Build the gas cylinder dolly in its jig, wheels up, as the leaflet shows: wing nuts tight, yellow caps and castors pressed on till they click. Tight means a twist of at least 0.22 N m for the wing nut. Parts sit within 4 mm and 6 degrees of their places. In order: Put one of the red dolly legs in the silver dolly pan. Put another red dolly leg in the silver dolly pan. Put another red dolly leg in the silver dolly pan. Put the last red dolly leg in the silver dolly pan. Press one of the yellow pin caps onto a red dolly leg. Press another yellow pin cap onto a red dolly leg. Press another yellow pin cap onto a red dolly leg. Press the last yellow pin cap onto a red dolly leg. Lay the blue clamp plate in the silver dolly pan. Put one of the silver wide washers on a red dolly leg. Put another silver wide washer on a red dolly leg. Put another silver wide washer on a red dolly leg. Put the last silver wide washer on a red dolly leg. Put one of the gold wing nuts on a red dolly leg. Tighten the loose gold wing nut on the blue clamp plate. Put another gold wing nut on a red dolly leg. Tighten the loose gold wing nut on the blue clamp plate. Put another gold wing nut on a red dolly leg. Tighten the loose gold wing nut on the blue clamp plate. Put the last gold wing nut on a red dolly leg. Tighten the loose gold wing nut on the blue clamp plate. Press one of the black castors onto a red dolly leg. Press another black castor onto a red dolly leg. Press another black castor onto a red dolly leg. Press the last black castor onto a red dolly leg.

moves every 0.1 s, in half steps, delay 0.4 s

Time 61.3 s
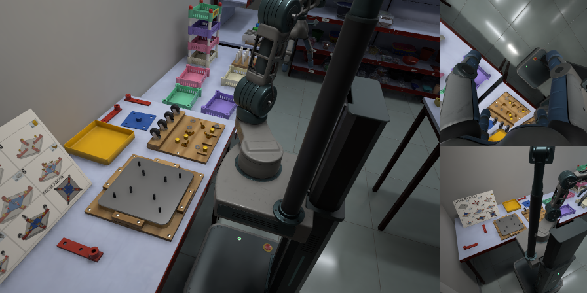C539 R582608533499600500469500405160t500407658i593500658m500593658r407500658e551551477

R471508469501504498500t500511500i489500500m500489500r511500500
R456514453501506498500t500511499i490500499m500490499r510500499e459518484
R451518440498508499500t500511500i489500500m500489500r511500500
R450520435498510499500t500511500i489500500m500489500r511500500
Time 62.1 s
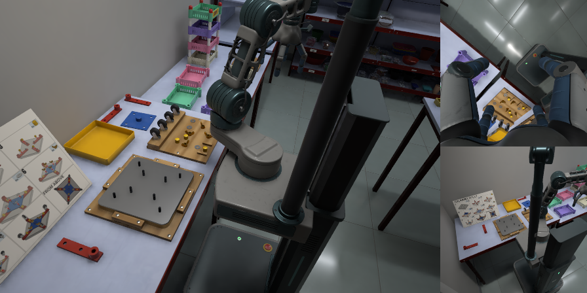C539 R573611522500600500465500406130t500426658i575500658m500575658r425500658e538555472

R467512463t500512500i489500500m500489500r511500500e499506470
Rt500512500i489500500m500489500r511500500
R499502502497500501500t500512500i488500500m500488500r512500500
Rt500512500i488500500m500488500r512500500
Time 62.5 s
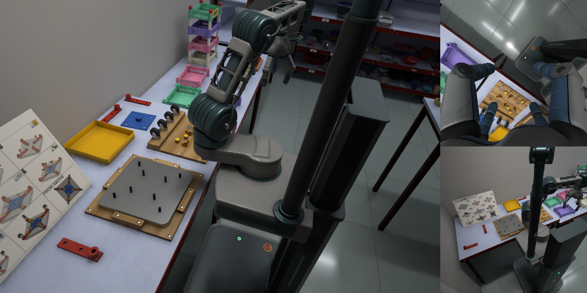C539 R560617507500600501458501409104t500440658i563500658m500563658r437500658e532560456

Rt500513500i487500500m500487500r513500500
Rt500512500i487500500m500487500r513500500
R496500499t500506500i487500500m500487500r513500500
R495500496t500502499i497500499m500497499r503500499
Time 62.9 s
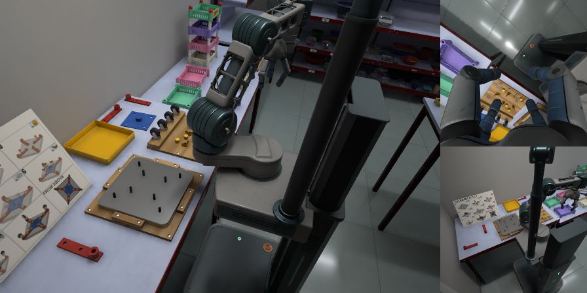C539 R557617504500600500457500410076t500455658i550500658m500550658r450500658e532561452

Rt500513495i482500493m500482493r518500493
Rt500503500i496500499m500495499r505500499
Rt500511496i480500493m500480493r520500493
Rt500495502i505500503m500505503r495500503
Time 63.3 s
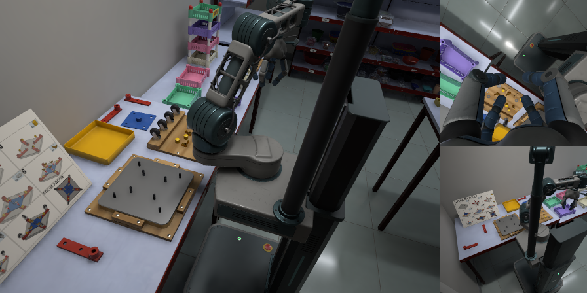C539 R557617504500600499457499410049t500467658i535500658m500535658r465500658e532561452

Ri505500503m500505503r495500503
Ri509500504
hold
hold
